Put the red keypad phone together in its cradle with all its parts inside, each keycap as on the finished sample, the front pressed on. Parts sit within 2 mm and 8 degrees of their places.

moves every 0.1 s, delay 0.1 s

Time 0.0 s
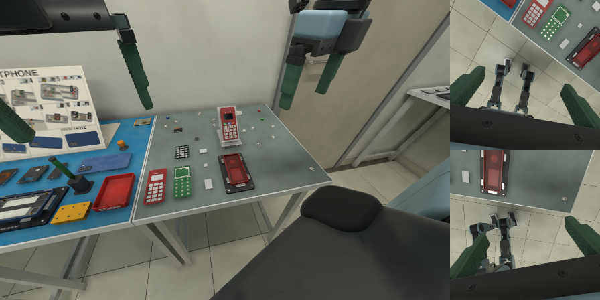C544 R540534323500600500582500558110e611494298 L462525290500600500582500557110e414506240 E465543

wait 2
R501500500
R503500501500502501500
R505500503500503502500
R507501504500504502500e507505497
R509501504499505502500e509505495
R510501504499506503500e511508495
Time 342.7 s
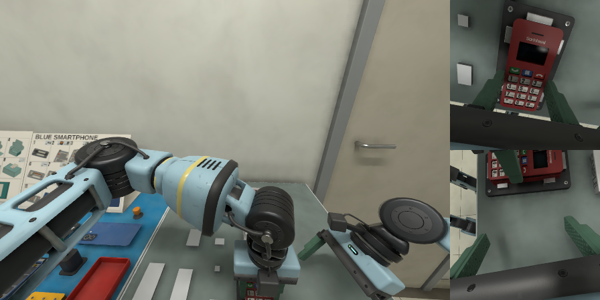C523 R549599298444583495491500600109e622555236 L519602296499600500600501494057e445537317 E522522

L500501500
hold
hold
hold
L500501500
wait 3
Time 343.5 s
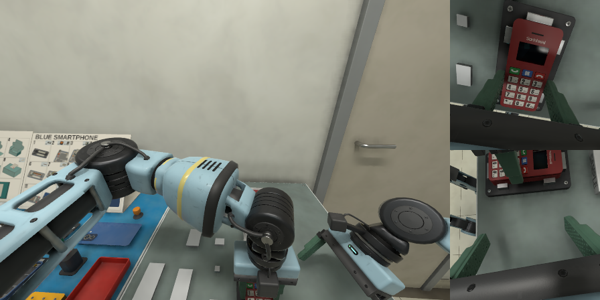C523 R549599298444583495491500600109e622555236 L519603296499600500600501494057e445537317 E522522

hold
L500500500500499499500
L500501500
hold
L500501500
L500501500
hold
L500502500
hold
L500501500
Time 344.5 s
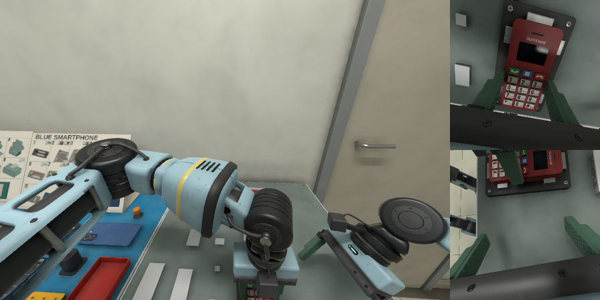C523 R549599298444583495491500600109e622555236 L519603297500600500600500495057e445537318 E522522

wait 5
L500502500
L500503500
hold
L500504500
hold
L500505500
hold
L500506500
hold
L500507501
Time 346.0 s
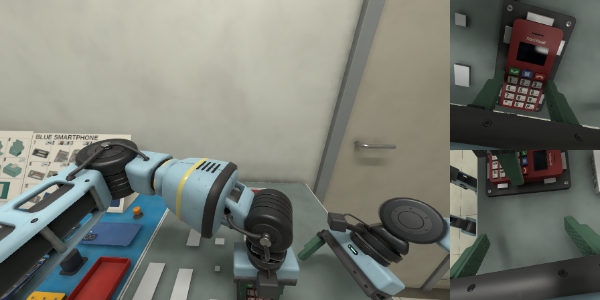C523 R549599298444583495491500600109e622555236 L519604297501600500600499495058e445538318 E522522

hold
hold
L501503500
L501502500500500500514
L501502500500500500505
hold
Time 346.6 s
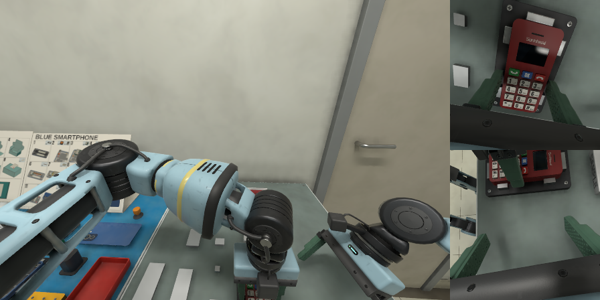C523 R549599298444583495491500600109e622555236 L519604296500600500600500495070e445538317 E522522

L500499500500500500496
hold
L500498501
L500497501500500500496
L500497500
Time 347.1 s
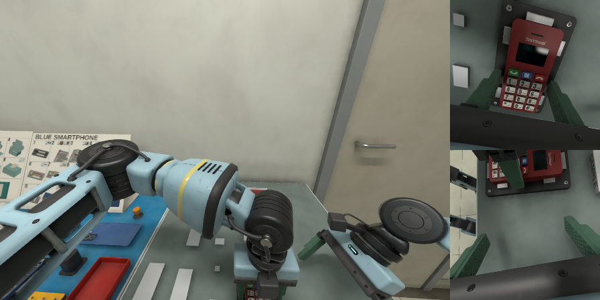C523 R549598298444583495491500600109e622555236 L519604297500600500600500495066e445538317 E522522

hold
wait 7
L499500500
hold
hold
hold
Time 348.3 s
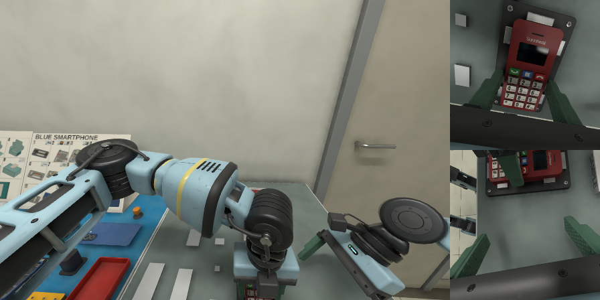C523 R549599298444583495491500600109e622555236 L519603297500600500600500495063e445538317 E522522

hold
L500499500
hold
L500499500
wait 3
L500500500500500500497
L500500500500500500496
L500500500500500500508
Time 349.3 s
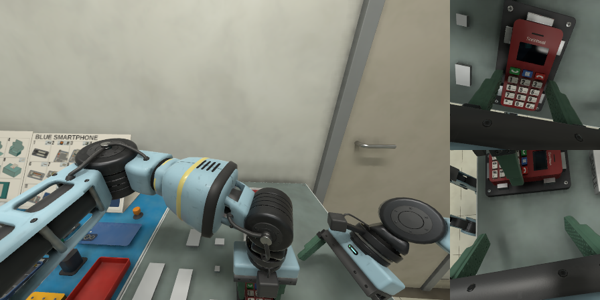C523 R549599298444583495491500600109e622555236 L519603297500600500600500495062e445537317 E522522

L500500500500500500497
hold
hold
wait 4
L500499500
hold
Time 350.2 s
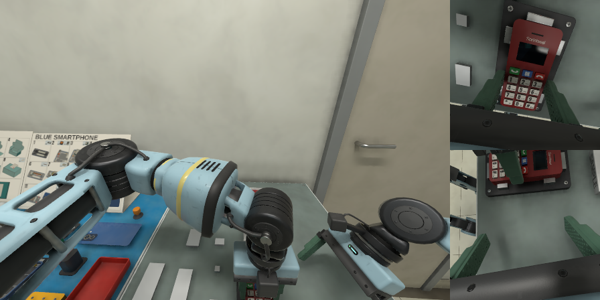C523 R549599298444583495491500600109e622555236 L519603296500600500600500495057e445537317 E522522

hold
hold
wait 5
L500500500500500500503
R501498500 L500498500
R502496500 L500495501500500500511
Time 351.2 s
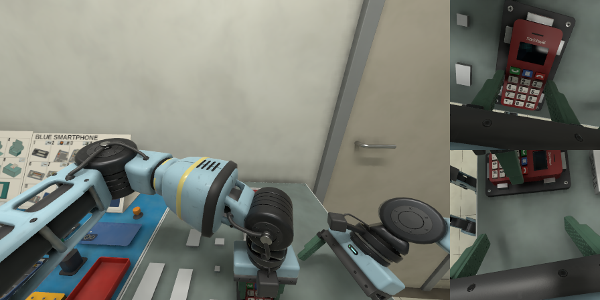C523 R549598298444583495491500600109e622555236 L519603296500600500600500495059e445537317 E522522

R505492500 L498490500
R507490501 L495486499500500500515
R509487502 L492479500
R509485502 L488474501500500500514
R510484501 L483472500
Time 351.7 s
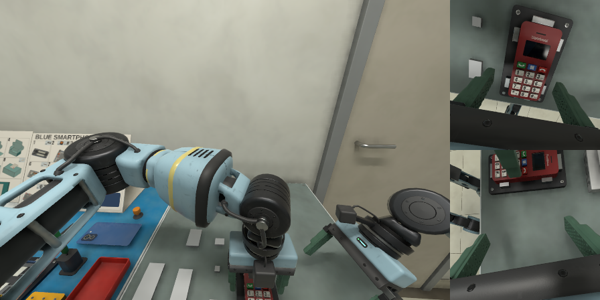C523 R553593298444583495491500600109e623553235 L516595297500600500600500495091e442534317 E522522

R512485501 L477472499500500500508
R512486501 L473474497
R510486500 L471477497500500501503e471487495
R508488500 L473482498e473488494
R506490500e501492498 L477485499
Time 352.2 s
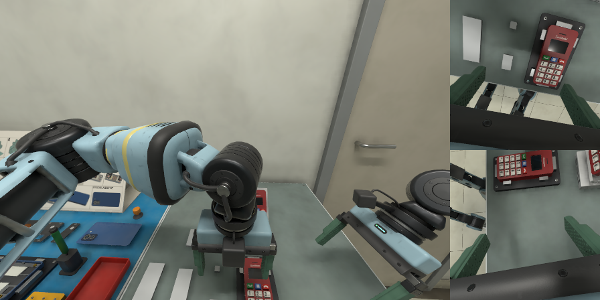C523 R558585299444583495491500600109e624550233 L503581296500600500600500495108e429527315 E522522

R504492500 L483489500
R502495500 L489493500
R501498500 L495497500
hold
L500500499
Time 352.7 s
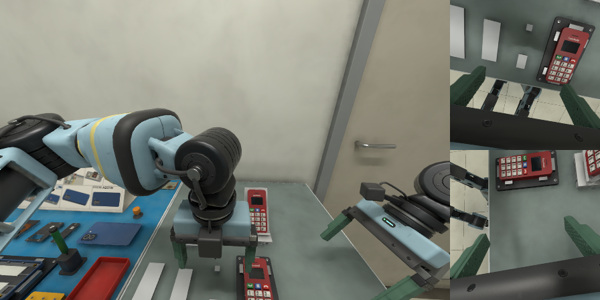C523 R560582299444583495491500600109e624547233 L496576295500600500600500495108e421525313 E522522

hold
hold
hold
hold
hold
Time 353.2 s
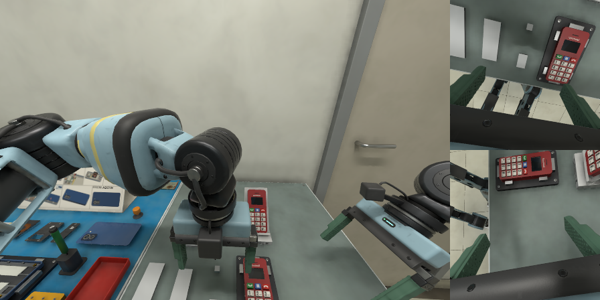C523 R560582299444583495491500600109e624547233 L496576295500600500600500495108e421525313 E522522

hold
hold
hold
hold
hold
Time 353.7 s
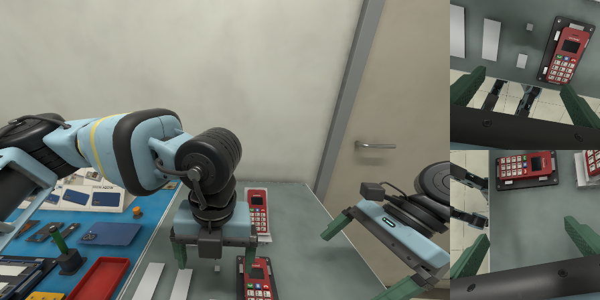C523 R560582299444583495491500600109e624547233 L496576295500600500600500495108e421525313 E522522

done
